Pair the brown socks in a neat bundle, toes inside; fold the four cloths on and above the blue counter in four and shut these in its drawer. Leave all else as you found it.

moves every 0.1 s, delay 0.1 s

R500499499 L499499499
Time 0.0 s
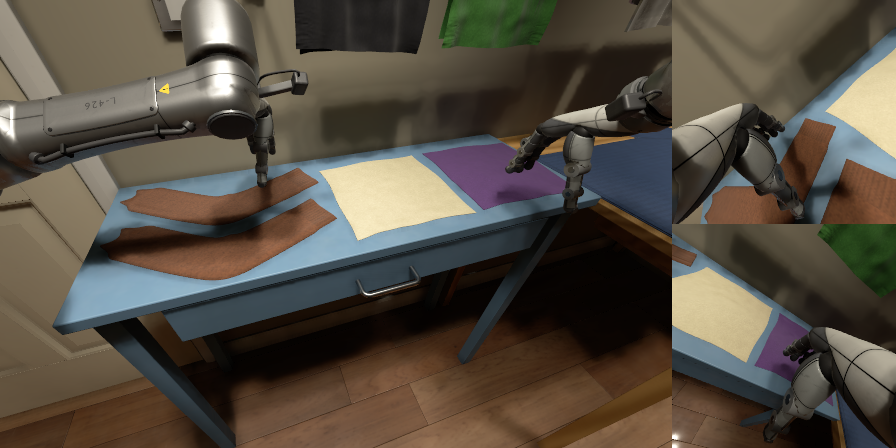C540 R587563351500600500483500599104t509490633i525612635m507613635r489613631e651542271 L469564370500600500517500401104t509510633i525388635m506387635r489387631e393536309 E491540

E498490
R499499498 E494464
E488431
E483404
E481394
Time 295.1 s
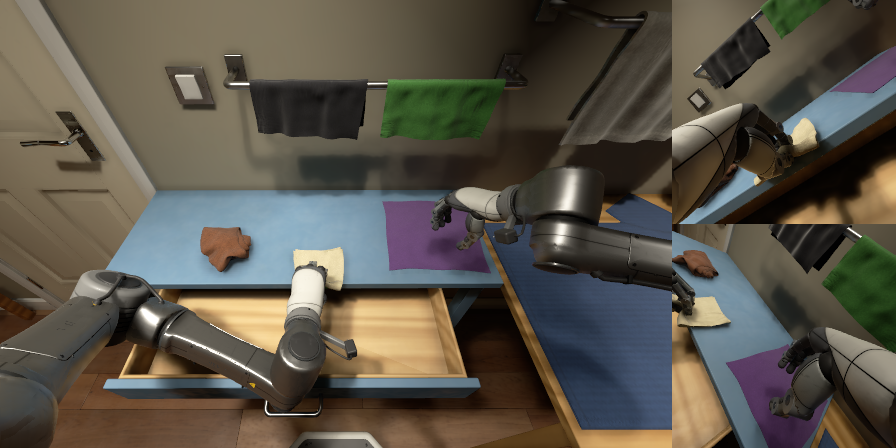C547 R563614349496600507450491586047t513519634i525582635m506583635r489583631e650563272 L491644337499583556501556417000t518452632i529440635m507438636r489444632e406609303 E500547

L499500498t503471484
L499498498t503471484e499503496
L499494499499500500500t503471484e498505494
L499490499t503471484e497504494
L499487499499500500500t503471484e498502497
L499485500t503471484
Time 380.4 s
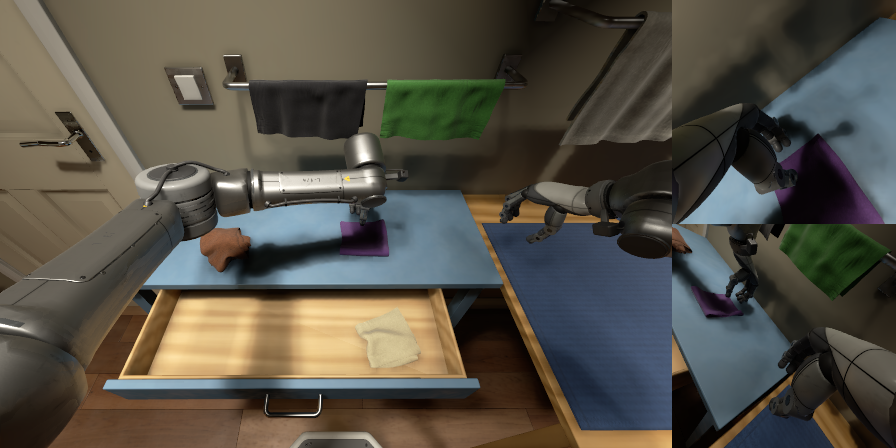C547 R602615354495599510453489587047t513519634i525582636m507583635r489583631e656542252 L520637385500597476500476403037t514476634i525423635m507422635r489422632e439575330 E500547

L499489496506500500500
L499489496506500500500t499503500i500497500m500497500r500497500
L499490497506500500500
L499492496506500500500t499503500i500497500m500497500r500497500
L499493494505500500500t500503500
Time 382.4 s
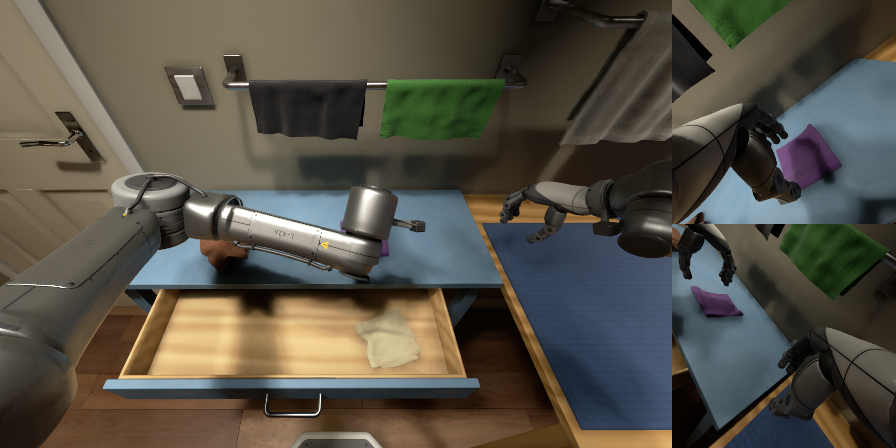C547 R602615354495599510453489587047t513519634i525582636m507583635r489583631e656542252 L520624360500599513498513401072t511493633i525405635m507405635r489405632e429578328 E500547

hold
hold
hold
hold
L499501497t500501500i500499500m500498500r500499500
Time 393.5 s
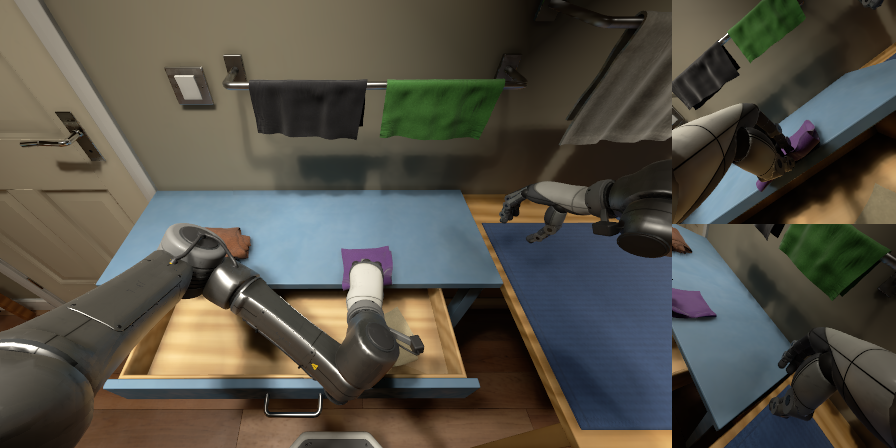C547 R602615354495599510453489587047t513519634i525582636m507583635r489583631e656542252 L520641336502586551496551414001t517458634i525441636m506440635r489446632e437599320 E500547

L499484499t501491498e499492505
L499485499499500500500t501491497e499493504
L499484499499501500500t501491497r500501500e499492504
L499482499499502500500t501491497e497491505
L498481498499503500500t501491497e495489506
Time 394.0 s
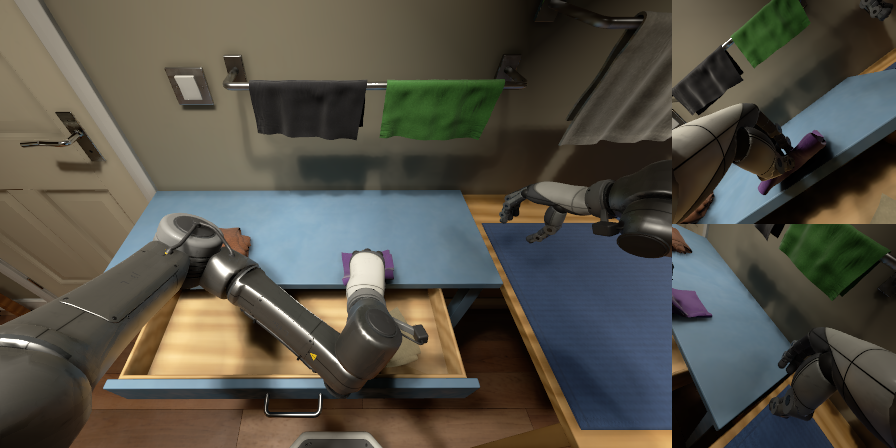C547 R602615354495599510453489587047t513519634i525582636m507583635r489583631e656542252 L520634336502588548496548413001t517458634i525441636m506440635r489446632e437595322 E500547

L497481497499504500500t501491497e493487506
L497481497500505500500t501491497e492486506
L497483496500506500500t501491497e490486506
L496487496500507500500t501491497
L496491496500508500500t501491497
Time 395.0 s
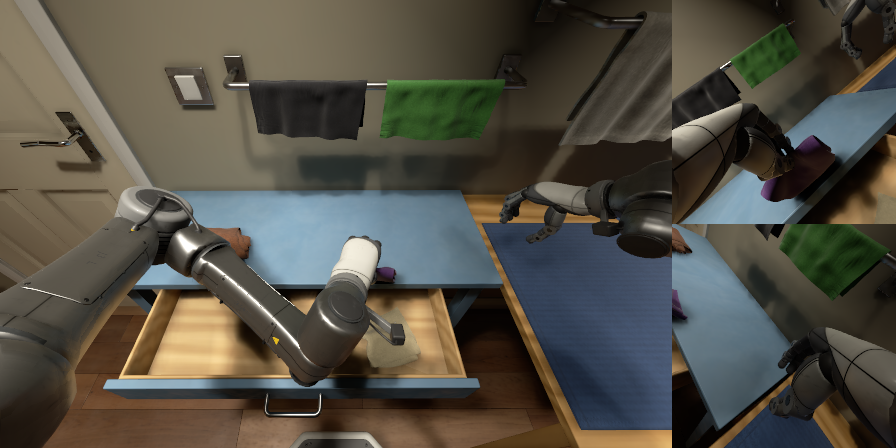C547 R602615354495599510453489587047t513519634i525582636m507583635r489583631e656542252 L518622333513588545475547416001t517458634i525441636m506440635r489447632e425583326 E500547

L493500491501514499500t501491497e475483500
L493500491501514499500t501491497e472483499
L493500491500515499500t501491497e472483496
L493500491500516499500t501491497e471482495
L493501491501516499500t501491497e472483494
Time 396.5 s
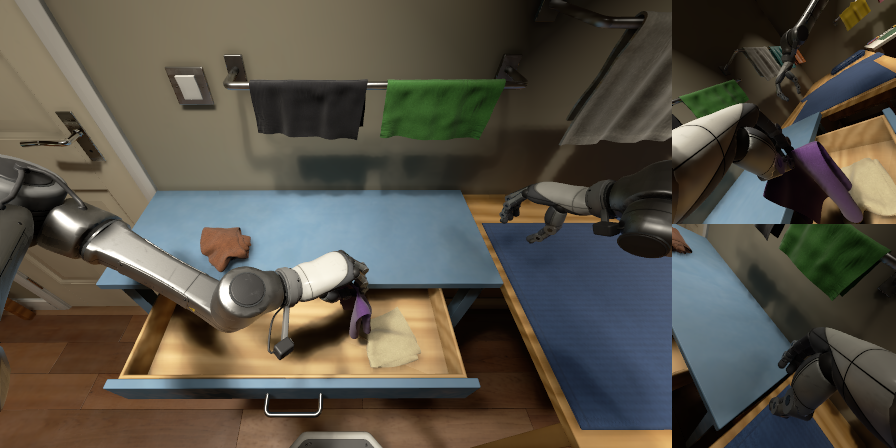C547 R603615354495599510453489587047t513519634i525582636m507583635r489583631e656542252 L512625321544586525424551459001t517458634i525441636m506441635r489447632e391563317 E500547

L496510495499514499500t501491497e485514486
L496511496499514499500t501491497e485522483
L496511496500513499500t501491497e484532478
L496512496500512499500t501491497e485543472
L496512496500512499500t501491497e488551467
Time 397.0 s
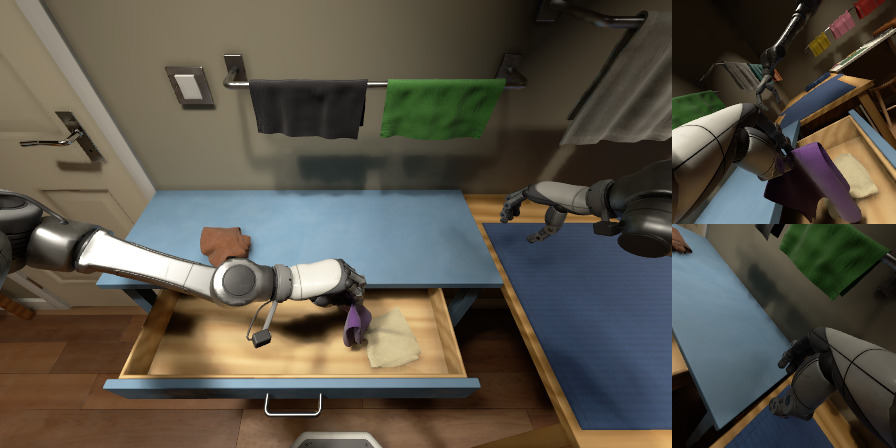C547 R603614354495599510453489587047t513519634i525582636m507583635r489583631e656542252 L510631318550586513417551479001t517458634i525441636m506441635r489447632e383572309 E500547

L496511497500511499500t501491497e493552467
L497510498500509499500t501491497e498543473
L498509497500508499500t501491497e502533479
L499506497500507499500t501491497e503523486
L498505498500505499500t501491497e503517490
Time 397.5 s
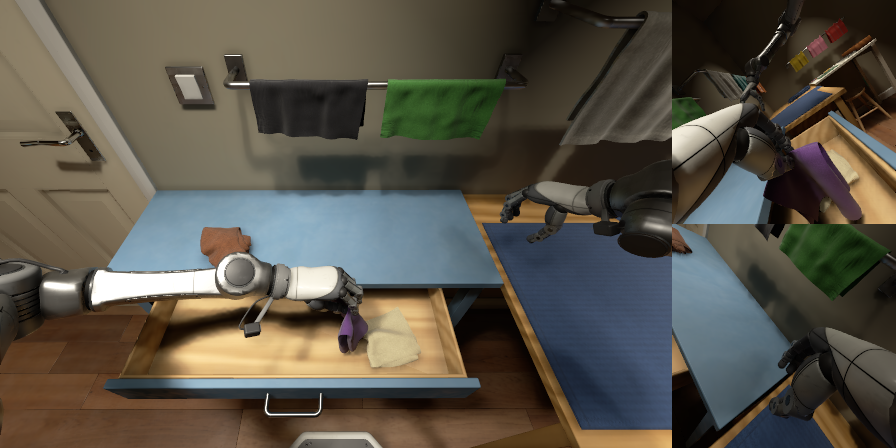C547 R603614354495599510453489587047t513519634i525582636m507583635r489583631e656542252 L509637317552585503415552495001t517458634i525441636m506441635r489447632e380594295 E500547

Lt501491497e502509495
Lt501491497
Lt501491497
Lt501491497
Lt501491497
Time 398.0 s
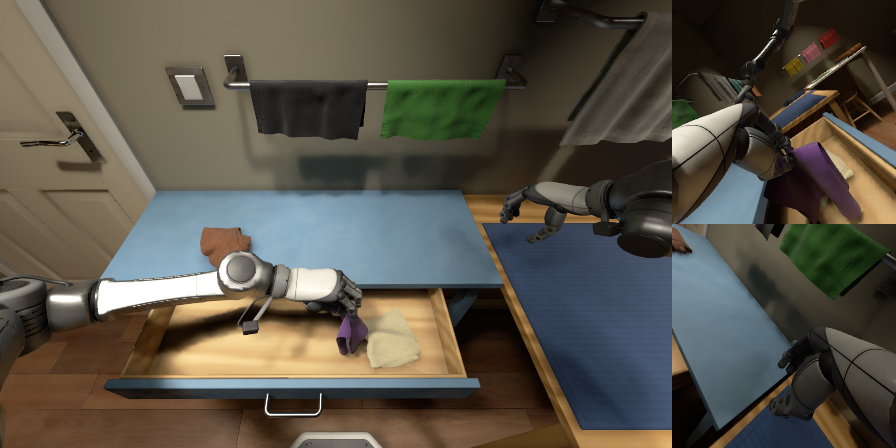C547 R603615354495599510453489587047t513519634i525582636m507583635r489583631e656542252 L508638316553585501415553499001t517458634i525441636m506441635r489447632e380598292 E500547

Lt501491497
L500500498t501491497
Lt501491497
L500500499t501491497
Lt501491497
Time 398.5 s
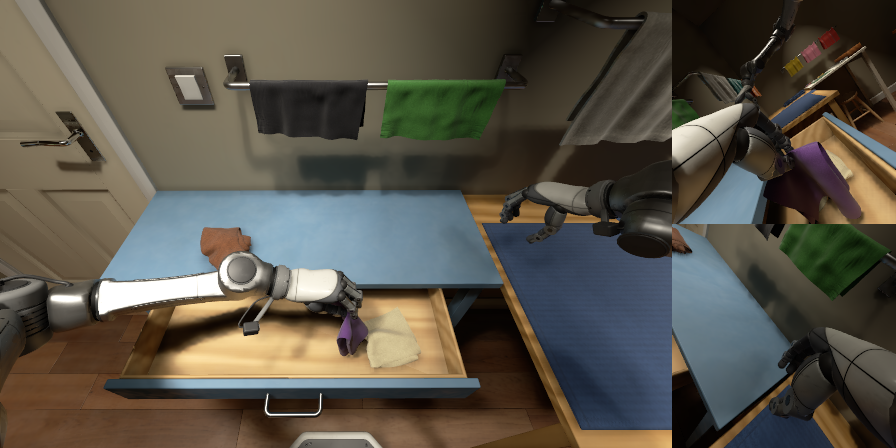C547 R603615354495599510453489587047t513519634i525582636m507583635r489583631e656542252 L509639316553585501415553499001t517458634i525441636m506441635r489447632e380598292 E500547

Lt501491497
Lt501491497
Lt501491497
Lt501491497
L498500499t501491497
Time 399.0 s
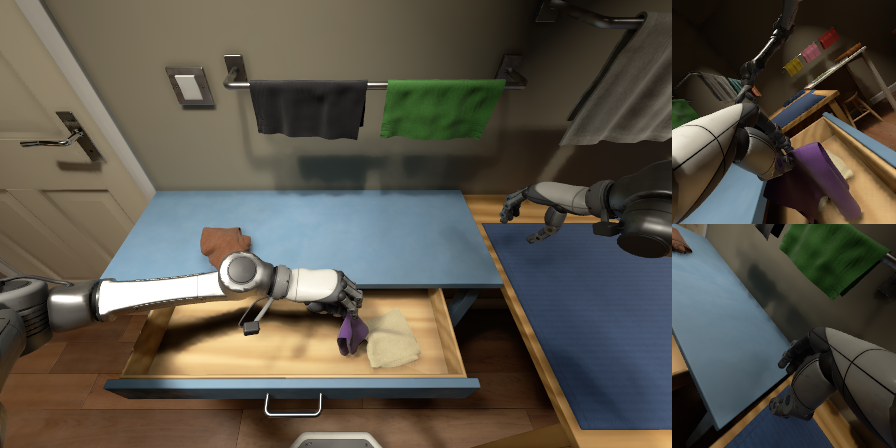C547 R603615354495599510453489587047t513519634i525582636m507583635r489583631e656542252 L509639316553585501415553499001t517458634i525441636m506441635r489447632e380598292 E500547

L497502499t501491497
L496505499t501491497
L496507499t501491497
L495508499t501491497
L494509499t501491497
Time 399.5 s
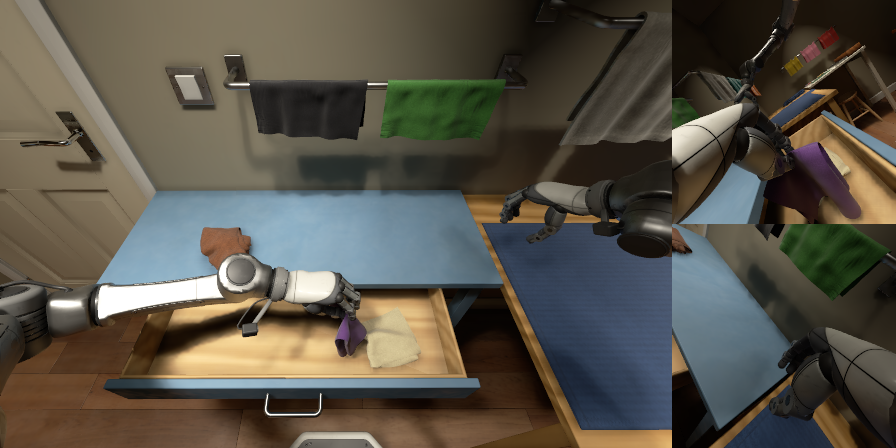C547 R603615354495599510453489587047t513519634i525582636m507583635r489583631e656542252 L508641316553585501415553499001t517458634i525441636m506441635r489447632e380600290 E500547

L493509499t501491497
L492508499t501491497
L492508499t501491497
L492508499500500501500t501491497
L491508499t501491497
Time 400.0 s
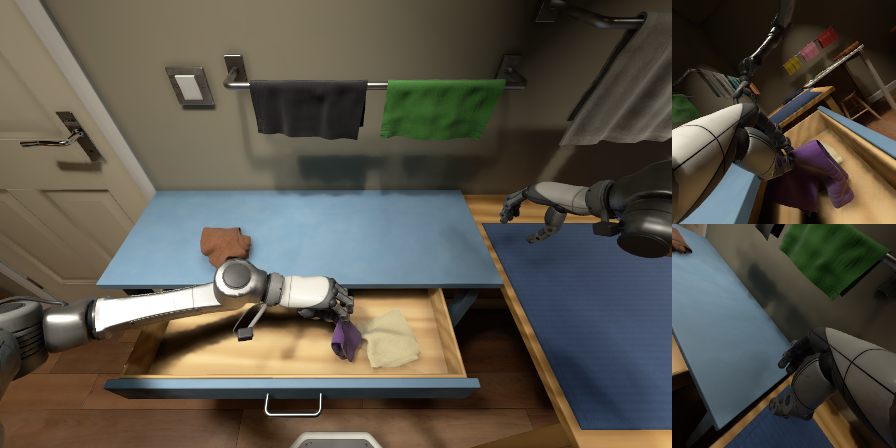C547 R603615354495599510453489587047t513519634i525582636m507583635r489583631e656542252 L504646316553585501415553499001t517458634i525441636m506441635r489447632e379604285 E500547

L490508499t501491497
L489509499t501491497
L488509499t501491497
L487509499t501491497
L488508499t501491497
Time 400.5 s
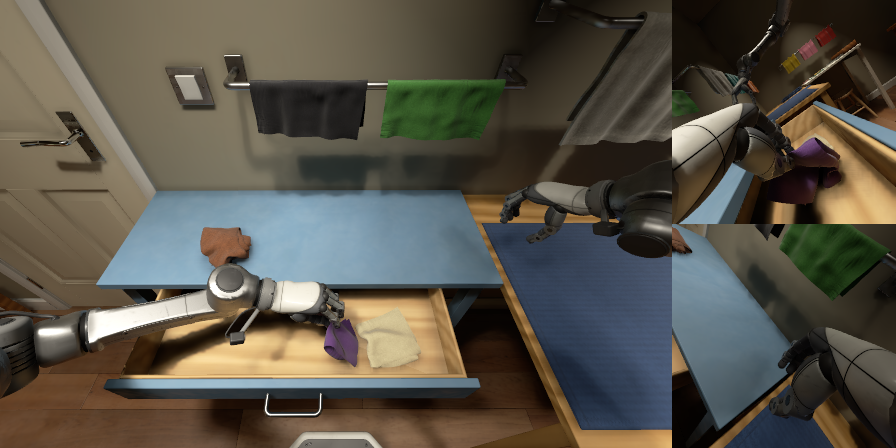C547 R603615354495599510453489587047t513519634i525582636m507583635r489583631e656542252 L499651316552585501415552499001t517458634i525441636m506441635r489447632e377606280 E500547

L488508499500500501500t501491497
L488508500t501491497
L488507499t501491497
L489506499t501491497
L491505500t501491497
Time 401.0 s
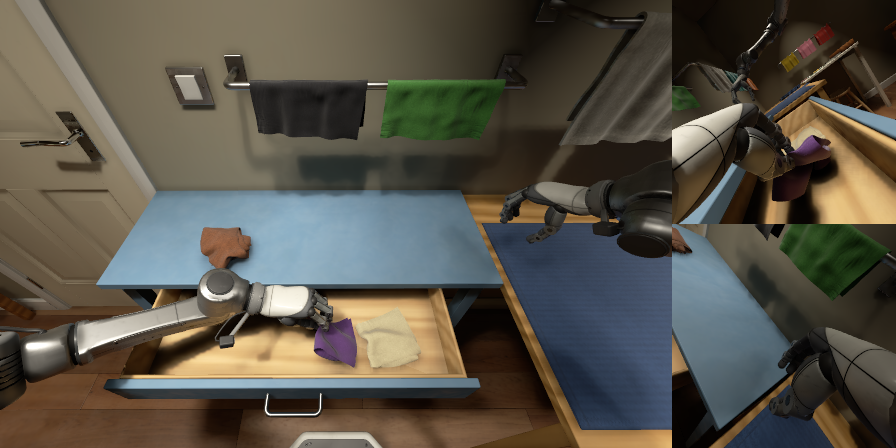C547 R603615354495599510453489587047t513519634i525582636m507583635r489583631e656542252 L493655316552586501414552499001t517458634i525441636m506441635r489447632e375607275 E500547

L493504499t501491497
L495502499t501491497
L497501499500500501500t501491497
Lt501491497
Lt501491497
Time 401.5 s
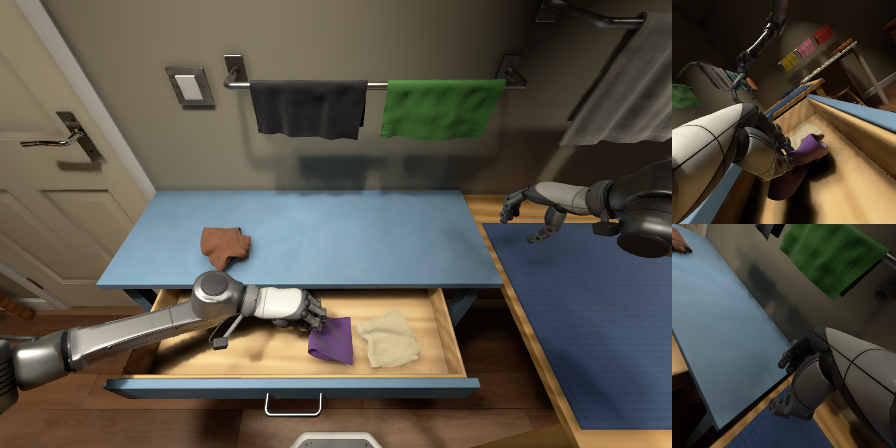C547 R603615354495599510453489587047t513519634i525582636m507583635r489583631e656542252 L490657316551586501414551499001t517458634i525441636m506441635r489447632e374607272 E500547

Lt501491497
Lt501491497
L499500500t501491497
L498502500t501491497
L496504499500500501500t501491497
L495506499500500502500t501491497
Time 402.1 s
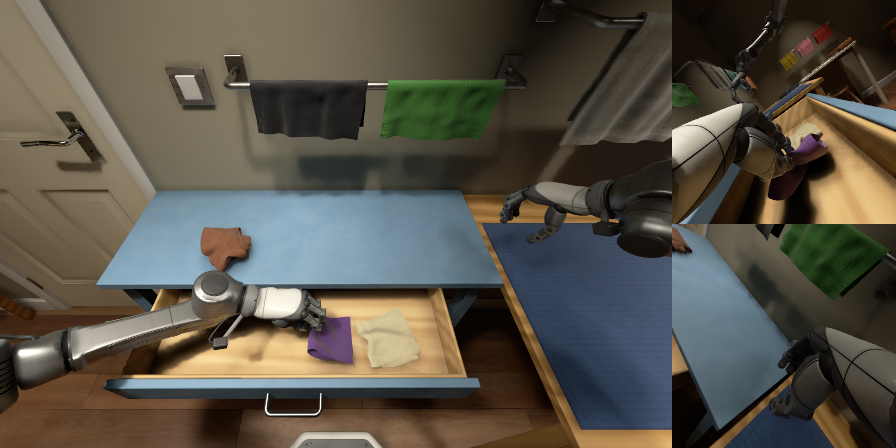C547 R603615354495599510453489587047t513519634i525582636m507583635r489583631e656542252 L489658316551586501414551499001t517458634i525441636m506441635r489447632e374607272 E500547

L494508499500500503500t501491497
L493509499500500503500t501491497
L493510499500500503500t501491497
L492511499500500503500t501491497
L492511499500500503500t501491497
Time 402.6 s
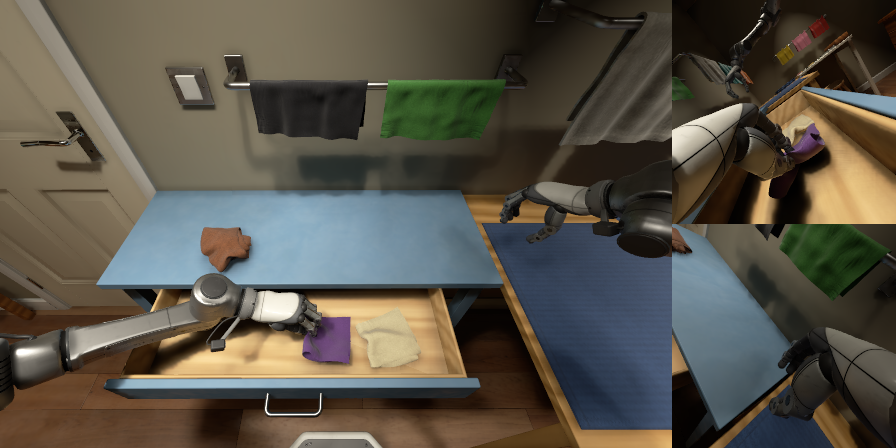C547 R603615354495599510453489587047t513519634i525582636m507583635r489583631e656542252 L486663316546589500411546499001t517458634i525441636m506441635r489447632e373606273 E500547

L492510499500500503500t501491497
L493509499501500503500t501491497
L494508500501500503500t501491497
L495507500500500502500t501491497
L495506499500500502500t501491497
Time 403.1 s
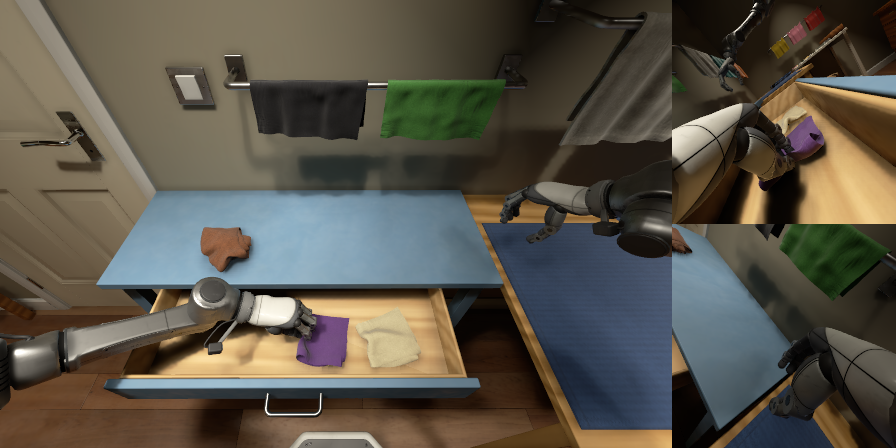C547 R603615354495599510453489587047t513519634i525582636m507583635r489583631e656542252 L482668316542591501409542499001t517458634i525441636m506441635r489447632e373606273 E500547

L497504498t501491497
L498501499t501491497
Lt501490497
Lt501490497
Lt501490497
Lt501491497m500503499
Lt500495499i499503499m500502500r500497500
Lt500501500i500498500m500498500r500492500
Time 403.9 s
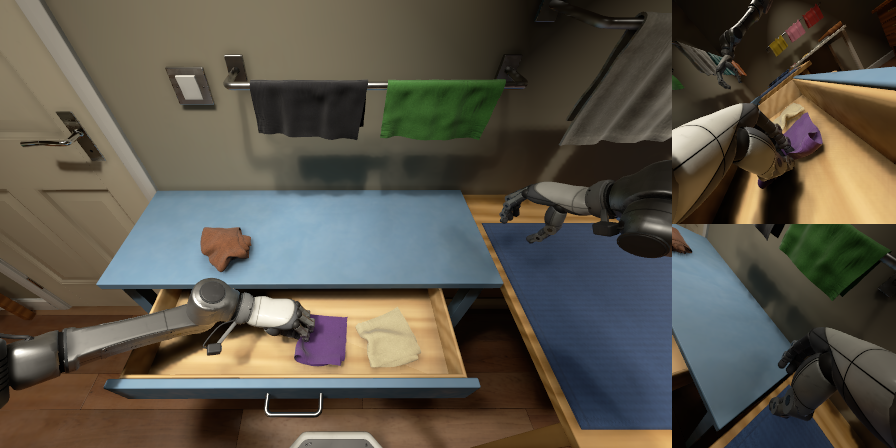C547 R603615354495599510453489587047t513519634i525582636m507583635r489583631e656542252 L481670316540591501409540499001t517458634i525441636m506441635r489447632e373606272 E500547

L499499499t500503500i500497500m500497500r500492500
L499498499500500501500t499503500i500497500r500494500
L498498499t499504500i500497500m500497500r500496500
Lr500497500
L498498499t500503500i500497500m500497500r500497500
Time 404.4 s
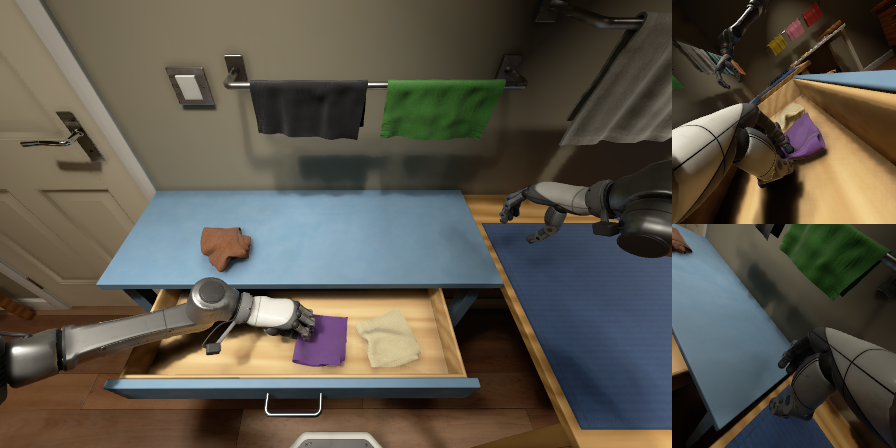C547 R603615354495599510453489587047t513519634i525582636m507583635r489583631e656542252 L481670316540592501408540499009t516462634i525437636m506437635r489437632e372605273 E500547

L498498499500500501500r500497500
L498498500t499503500i500497500m500497500r500496500
L497498500500500502500
L495499499500500502500t499504500i500496500m500496500r500496500
L494499499500500502500t500502500i500498500m500498500r500498500
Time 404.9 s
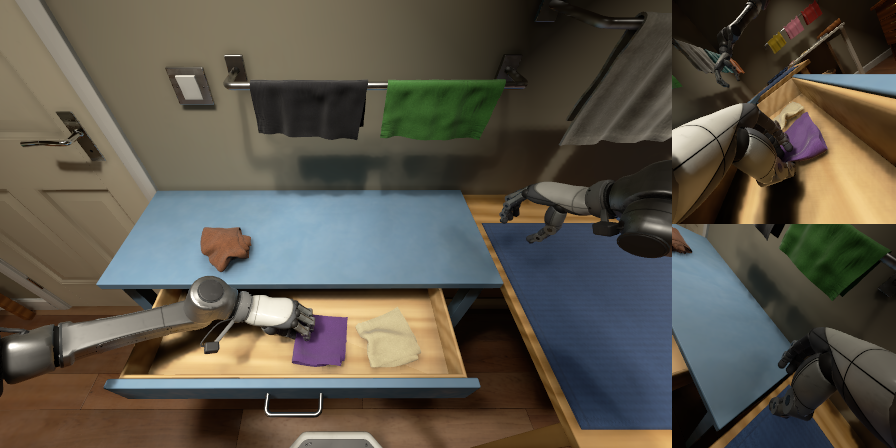C547 R603615354495599510453489587047t513519634i525582636m507583635r489583631e656542252 L480669316537593501407537499017t516466634i525433636m506433635r489432632e371603274 E500547

L494499499500501503500t499504500i500495500m500496500r500496500
L495498499500501503500t500502500i500498500m500498500r500499500
L496498499500500503500t499505500i500496500m500495500r500496500
L496498499t500502500i500499500m500498500r500499500
L496498500500500502500t499504500i500496500m500496500r500495500
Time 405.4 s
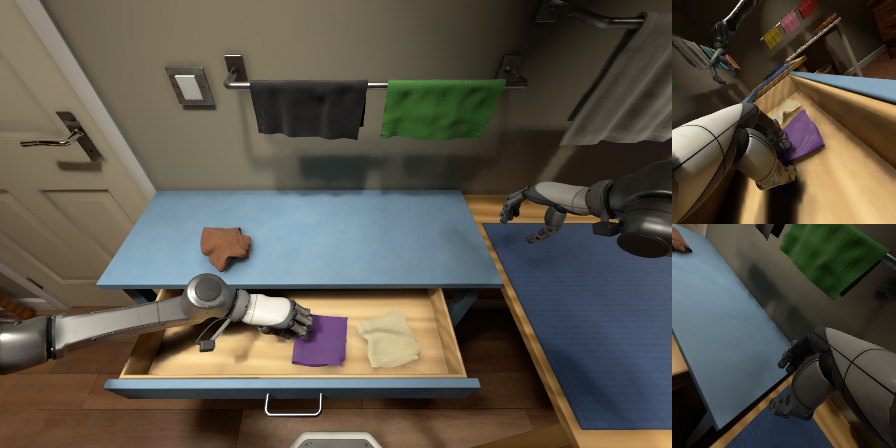C547 R603615354495599510453489587047t513519634i525582636m507583635r489583631e656542252 L477669316533594500406533499027t515471634i525428636m506427635r489427632e370599276 E500547

L497497500500500503500t500501500i500498500m500499500r500498500
L499496500500500503500t499504500i500495500m500496500r500495500
L500494499500500503500t500502500i500498500m500499500r500499500
L500491499500500502500t499505500i500496500m500496500r500496500
L499489498500500502500t500502500i500499500m500499500r500499500e498490507
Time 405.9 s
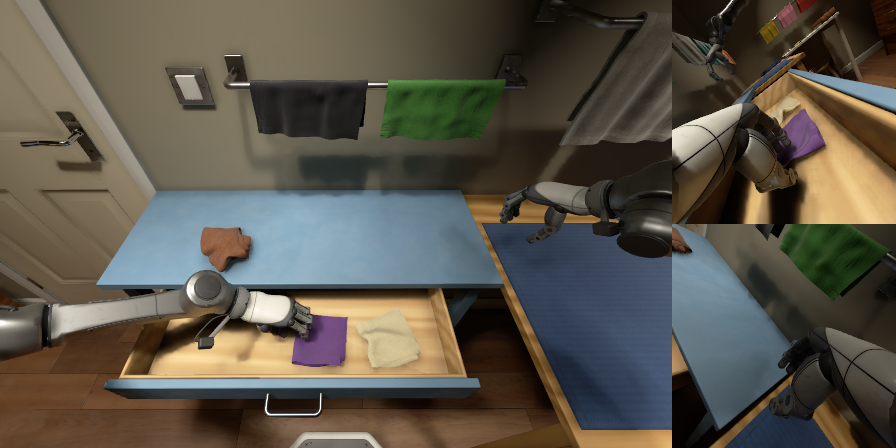C547 R603615354495599510453489587047t513519634i525582636m507583635r489583631e656542252 L476667316528596500404528499035t514475634i525423636m506424636r489423632e369595280 E500547

L499487499500500503500t499504500i500496500m500496500r500496500e498488508
L499485499t500501500i500499500m500498500r500499500e499486509
L500485500500500502500t499504500i500496500m500496500r500496500e499485510
L500484499t500502500i500499500m500499500r500499500
L500482500500499501500t499503500i500497500m500497500r500497500
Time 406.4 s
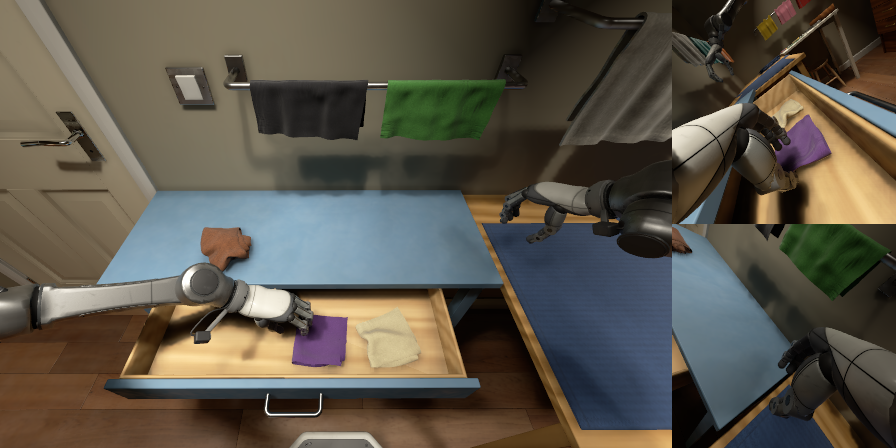C547 R603615354495599510453489587047t513519634i525582636m507583635r489583631e656542252 L476660316524597501403524499044t514479634i525419636m506419636r489418632e368587284 E500547

L501479500499496501500i500499500m500499500r500499500
L501476500499494501500t500503500i500497500m500497500r500497500
L502473500500492501500t500502500i500498500
L502472500500491501500t500503500i500497500m500497500r500497500
L502471501500490501500t500501500
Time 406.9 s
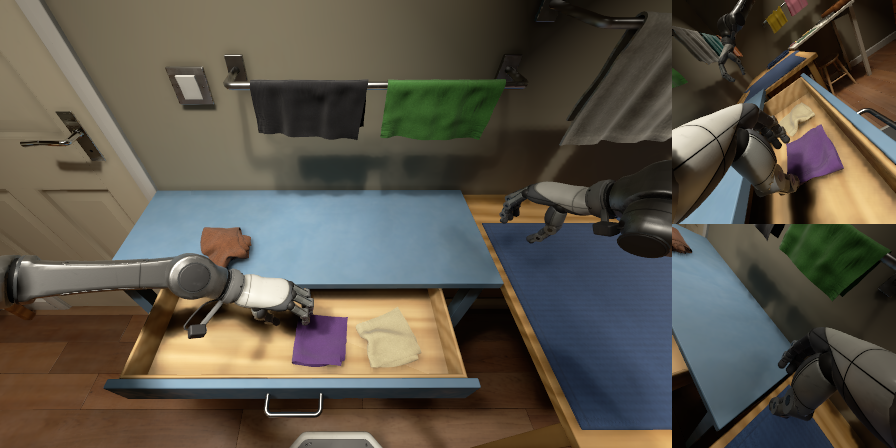C547 R603614354495599510453489587047t513519634i525582636m507583635r489583631e656542252 L477648317522597503403522489051t513483634i525416636m506416636r488415632e366575289 E500547

L502471501500490501500t500503500i500497500m500497500r500497500
L503472500499490501500
L504476499499491500500t500503500i500497500m500498500r500497500e495500494
L503479499499492500500i500499500r500499500e490536476
L501482500500493500500t500502500i500498500m500498500r500498500e492558467
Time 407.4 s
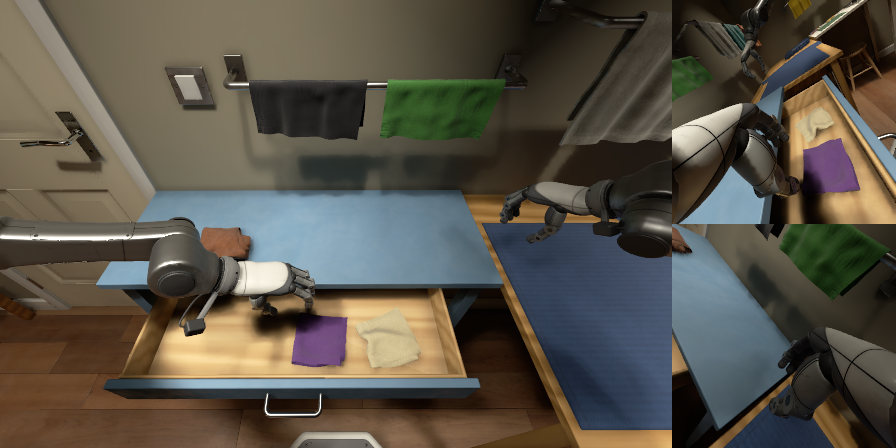C547 R603615354495599509453489587047t513519634i525582636m507583635r489583631e656542252 L478634317520598506406521472058t513486634i525412636m506412636r488411632e365561293 E500547

L499486500500494500500e498559469
L498492500500496500500e501537481
hold
hold
hold
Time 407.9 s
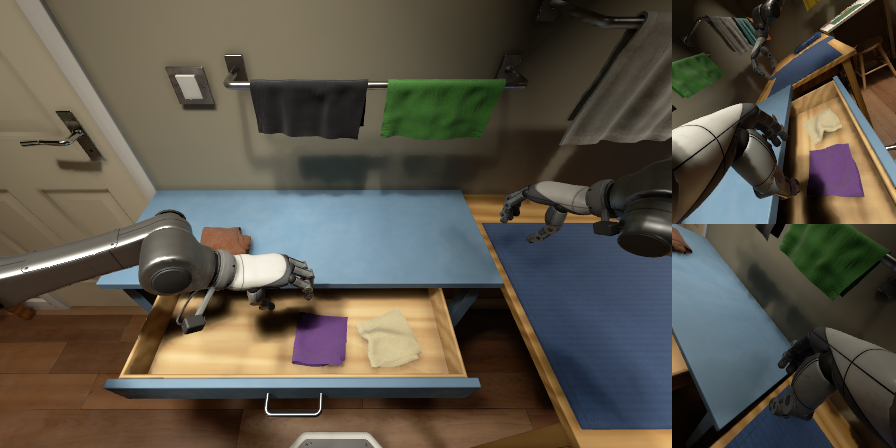C547 R603614354495599510453489587047t513519634i525582636m507583635r489583631e656542252 L478629318519598507408521465061t512488634i525410636m506410636r488410632e363581281 E500547

L501499499
L504495499501501498500
L511487500501502495500
L521476500501504490500e506498511
L532463501502505484500e509496516
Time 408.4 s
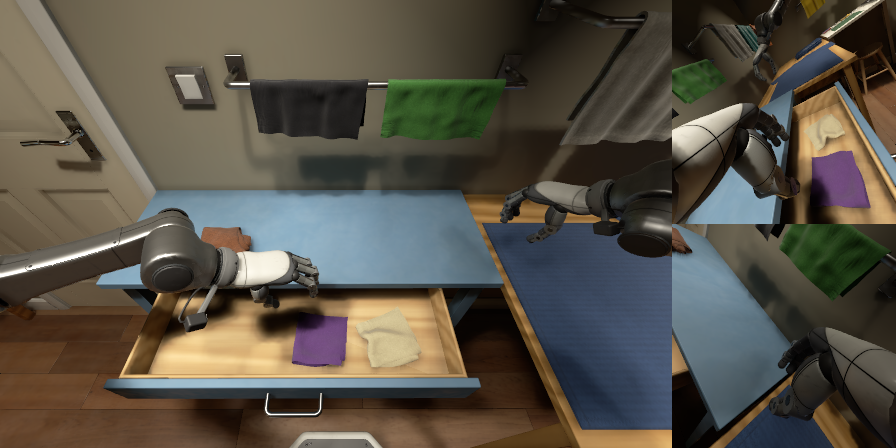C547 R603614354495599510453489587047t513519634i525582636m507583635r489583631e656542252 L482626318524597507409525467061t512488634i525410636m506410636r488410632e364582282 E500547

L539449503503506479500e512496520
L544436504503506475500e515496524
L546423506503505471500e518494528
L545412509503502468500e521493530
L542404515502499467500e524491533
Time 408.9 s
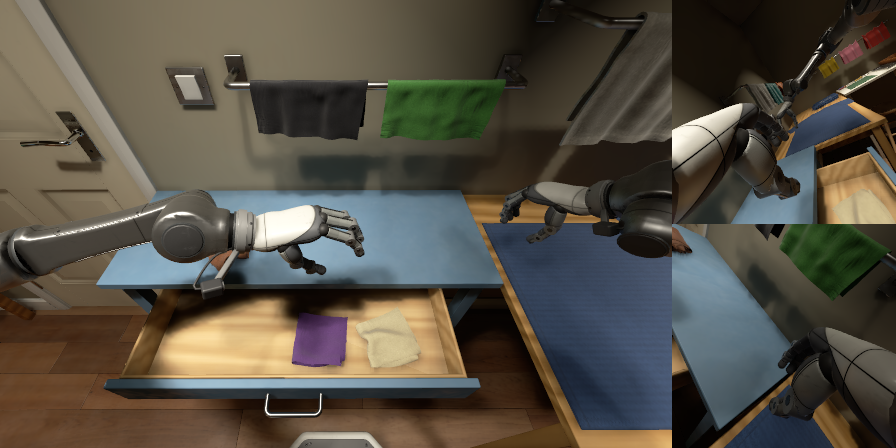C547 R603615354495599510453489587047t513519634i525582636m507583635r489583631e656542252 L505593321562578508425562478061t512488634i525410636m506410636r488410632e371579293 E500547

L537399520501496467500
L532400528499491468500e533485536
L526406535496487471500e536482535
L522418543493482476500e538480534
L520432547490478481500e539477532
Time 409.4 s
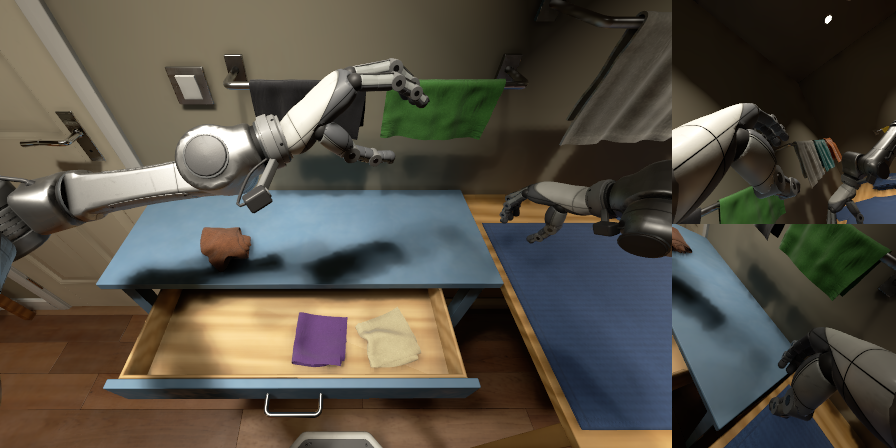C547 R603614354495599510453489587047t513519634i525582636m507583635r489583631e656542252 L523541336592536518470590469061t512488634i525410636m506410636r488410632e385567312 E500547

L519450550488475489500e542471530
L518468549487473497500e543466527
L517485543486473505500e543464523
Re500502501 L515500535486474512500e542462519
L511511527487475517500e541462514
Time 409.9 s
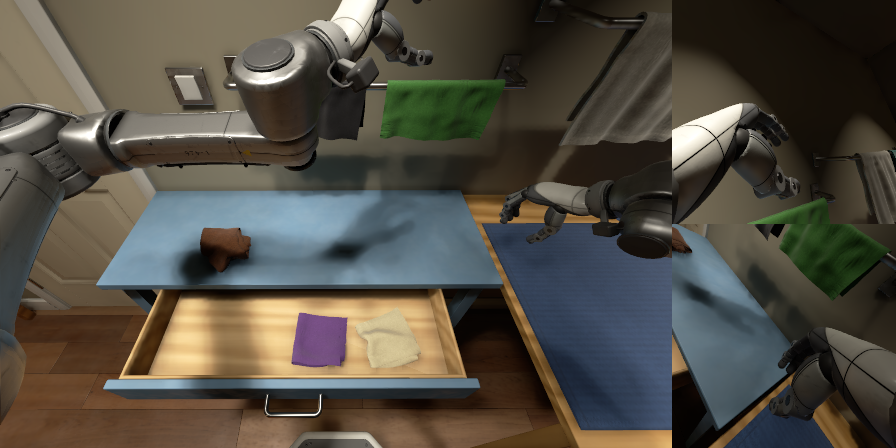C547 R603615354495599510453489587047t513519634i525582636m507583635r489583631e656542252 L533523363580537548497582443061t512488634i525410636m506410636r488410632e405551326 E500547

L507519518488476521500e539464511
L502521510489479524500e537465507
L497521502490482525500e533465503
L494519497491485524500e529469501
L492515494493487522500e526474500
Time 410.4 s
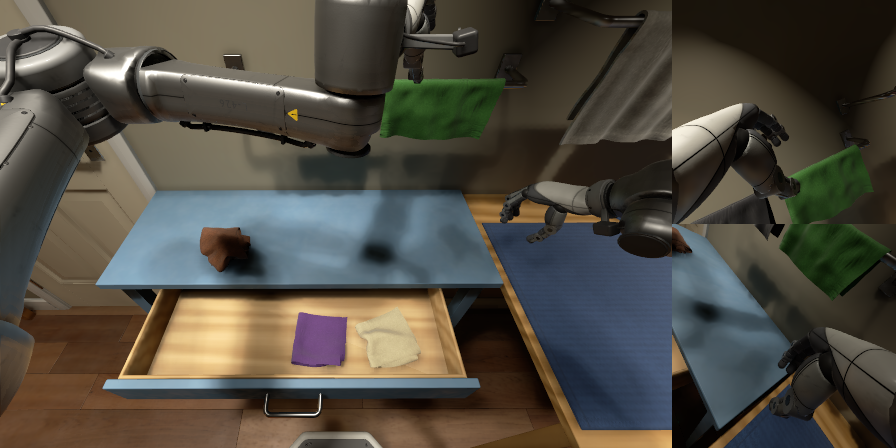C547 R602614354495599509453489587047t513519634i525582636m507583635r489583631e656542252 L534534370538571559492566426061t512488634i525410636m506410636r488410632e423532331 E500547

L491511494495490519500e522480499
L492508494496493515500
L494504495497496509500
L497501497499498504500
hold
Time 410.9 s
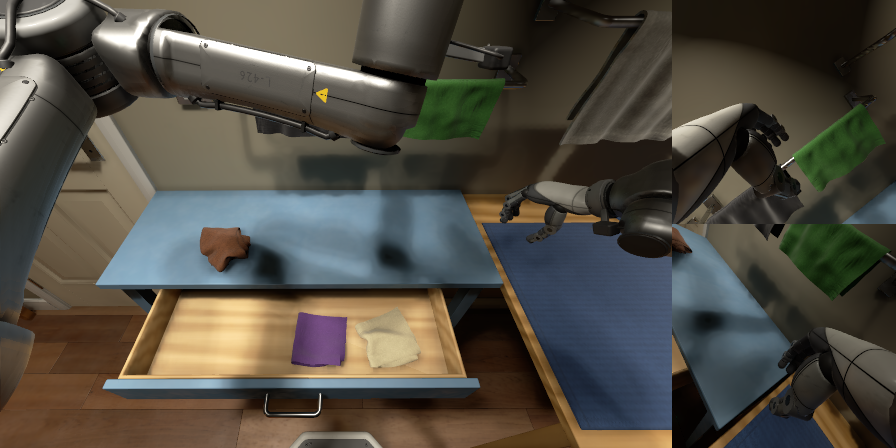C547 R602614354495599510453489587047t513519634i525582636m507583635r489583631e656542252 L529540368510582556486557419061t512488634i525410636m506410636r488410632e432523331 E500547

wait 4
L498498498
hold
hold
hold
R497495499501502500500
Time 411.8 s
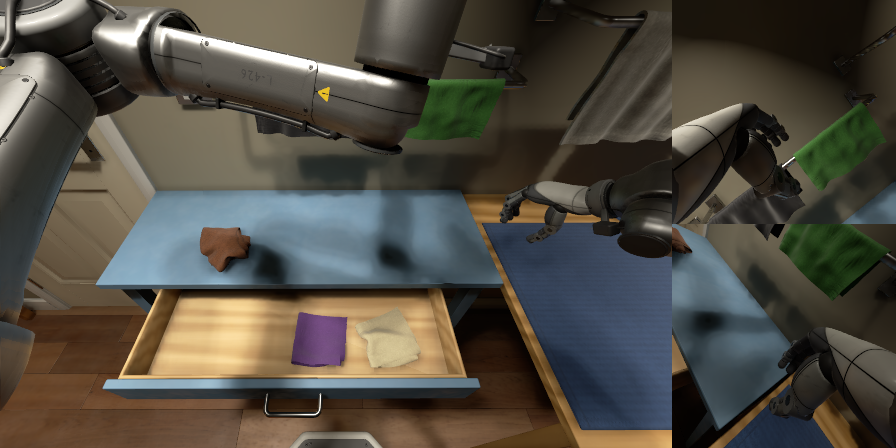C547 R602614354495599510453489587047t513519634i525582636m507583635r489583631e656542252 L529539368509582557486557419061t512488634i525410636m506410636r488410632e433522331 E500547

R495490499502504500500
R493485498503505501500
R491482499503506501500 L498499499i500501500r500501500
R490480499504508501500
R490478500505509502500 Li499500500
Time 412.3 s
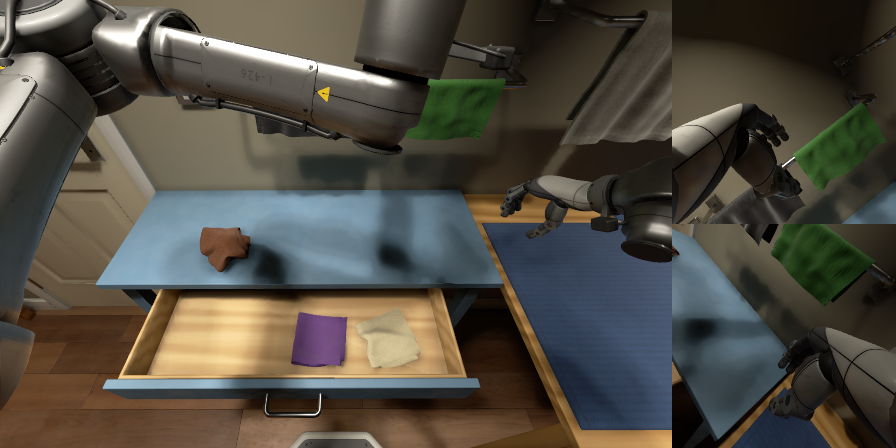C547 R600609354494599513459486590047t513519634i525582636m507583635r489583631e656541250 L529539368509582557486557419061t512488634i525410636m506410636r488410632e432522331 E500547

R490476499505509502500 L499499500t500499500i500501500m500501500
R489475499505509502500
R489473500505509501500 Lt500496500i500502500m500502500
R488473500506508501500 L499499499t500499500i500501500m500501500
R489473500506507501500 L499499500
